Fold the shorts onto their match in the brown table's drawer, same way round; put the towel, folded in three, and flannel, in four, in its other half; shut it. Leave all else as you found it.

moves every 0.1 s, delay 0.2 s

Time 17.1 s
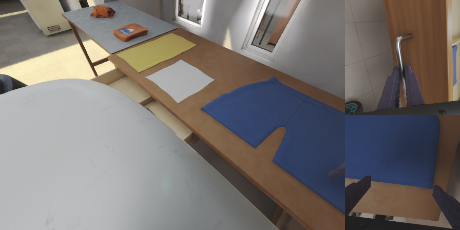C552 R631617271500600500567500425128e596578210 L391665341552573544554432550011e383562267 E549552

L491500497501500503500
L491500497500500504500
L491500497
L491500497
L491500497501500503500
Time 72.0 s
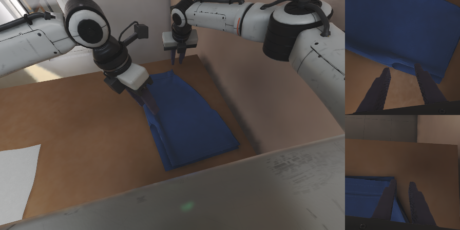C558 R504617399494593535598500517026e556539320 L477598320523597505573486433050e399540275 E486557

L462503513500515507500
L462504513501515507500
L461505514501515507504
L461506515501515507500e496495497
L463506514500515507500e497493498
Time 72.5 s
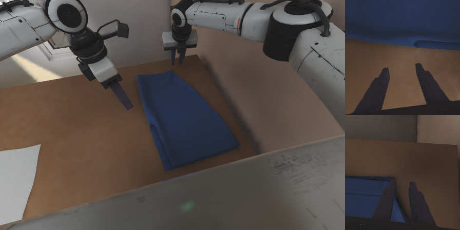C558 R504617399494593535598500517026e556539320 L457600327512599501552495415059e395538273 E486557

Re500500500 L468506512500513506500
L474505510500510505500
L481503507501507504500
L488504504501504502500
L494502503501502501500
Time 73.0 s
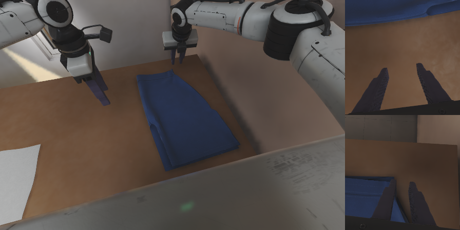C558 R504617399494593535598500517026e556539320 L439603333501600499531499405058e395536272 E486557

hold
hold
hold
hold
R497502497500498499500
R492505492499494498500
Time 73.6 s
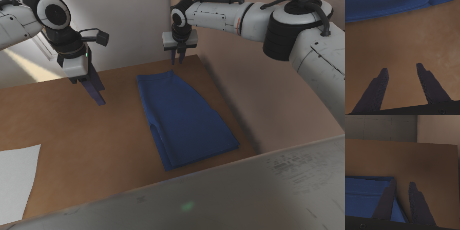C558 R504617399494593535598500517026e556539320 L437603334500600500529500404058e394536272 E486557

R486508486498489497500e499507498
R481509480498485496500e498510499
R476510475498481496500e498514499
R472510472497477495500e495517497
R471509470498473495500e494519498
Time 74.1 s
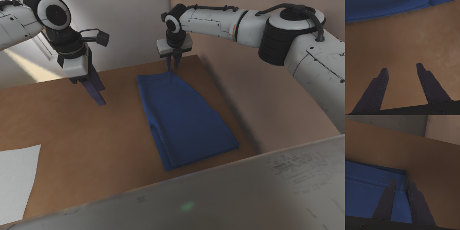C558 R496622391492595531592495539026e555543319 L437604334500600500529500404058e394536272 E486557

R469505468499471495500e495521496
R469501468500470495500e495523494
R470498470502469496500e494525494
R473493474504468497500e495527493
R478488479505469497500e497528490
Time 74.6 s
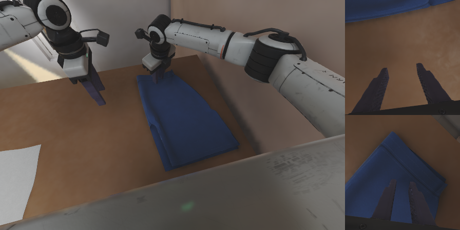C558 R479624374486596524557488581026e552555317 L437604334500600500529500404058e394536272 E486557

R485485484507471497500e496529489
R492483489508473497500e497528488
R500482495508476497500e498527487
R509482501509480496500e498526486
R518484505509483496500e498527484
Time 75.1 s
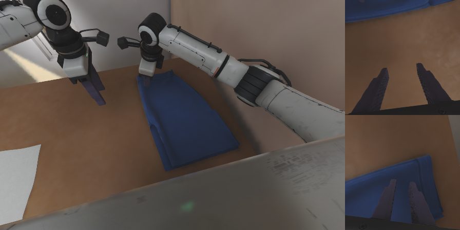C558 R473615366478594527507474596026e551570311 L437604334500600500529500404058e394536272 E486557

R527486507508487495500e499526483
R536490508506490494500e499524483
R541494508505492493500e499521484
R544499506504495493500e500520484
R545502503502497493500e500518484
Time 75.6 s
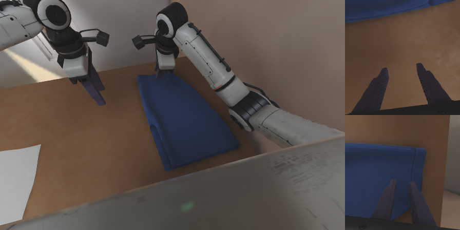C558 R489608370479592534481463591026e551583302 L437604334500600500529500404058e394536272 E486557

R544505500501498493500e500515486
R540506498500499493500e500512488
R535506497499500494500e500510490
R528505497499500495500e500507492
R521504497499500496500e500505494
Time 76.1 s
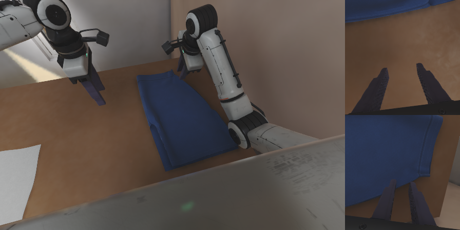C558 R512610370488593534474464589026e551592294 L437604334500600500529500404058e394536272 E486557

R513503497e500503497
Re500501499
hold
hold
hold
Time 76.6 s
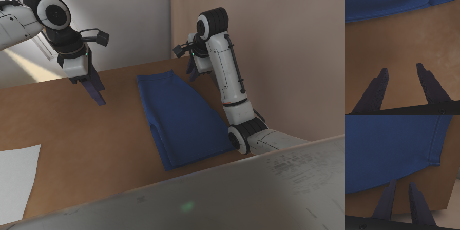C558 R518612369491594533473465590026e551593292 L437604334500600500529500404058e394536272 E486557

B497500500
B486500500
L500499499 B471500500
R501498498500500500500 L501498497500500500500 B458500500
B452500501
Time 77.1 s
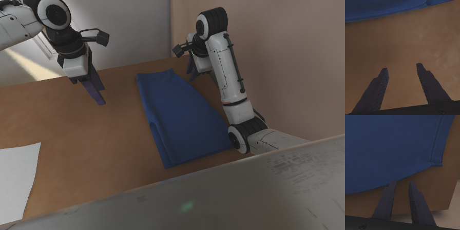C558 R518612368491594533473466590026e551593294 L437604334500600500529500404058e394536274 E486557

B455500501
B466500500
B483500500
hold
hold
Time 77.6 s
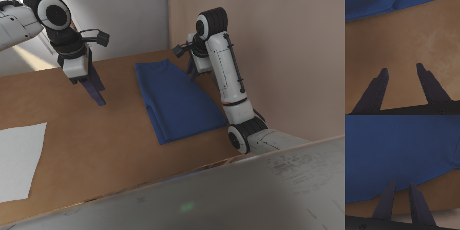C557 R518611369491594533473465590026e551593293 L437603334500600500529500404058e394537273 E486557

hold
hold
hold
hold
R502501500499500500504 L508500503500500500503
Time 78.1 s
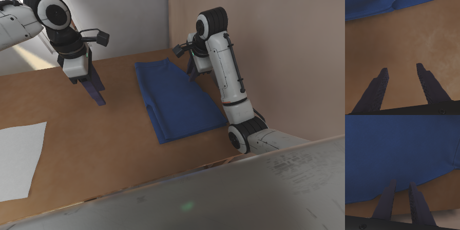C558 R518612369491594533473466590026e551593293 L437604334500600500529500404058e394536272 E486557

R504502499498500499512 L517501507500500499504
R507505499496500499500 L528503512
R508507499495500499513 L536506515501500498506
R509509499494500499500 L539509516501500498500
R508510499494500498510 L539512516501500497500
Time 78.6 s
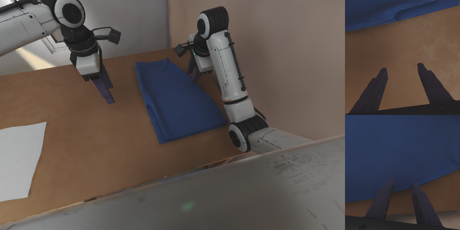C558 R521614368492596528472471592047e552592294 L448605338502600500529499404065e402538278 E486557

R507512499494500498500 L538516516501500497500
R507513499494500499509 L535518515502500498504e530508512
R506514498494500499500 L533519514502500498500e529507510
R506514498494500498504 L531520513501500497500e529510508
R505515498493500498500 L529523512501500498500e530511507
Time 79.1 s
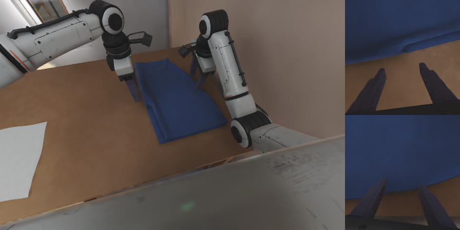C558 R524621368495598517472483594066e553591296 L468614347506600501529499404069e419543285 E486557

R504515498492501498500 L526525512501500499500
R503515498492500498500 L521525510
R502513498494500498500 L515523507
R501510498496500499500 L509517504
R500507499497500499500 L506511503
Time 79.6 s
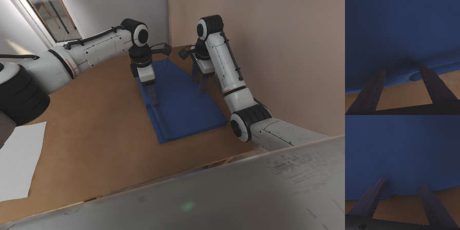C558 R527628367499600503471497596070e552587299 L481626352508600501529499404069e436549288 E486557

R500503500 L503505502
hold
L499500500
hold
hold
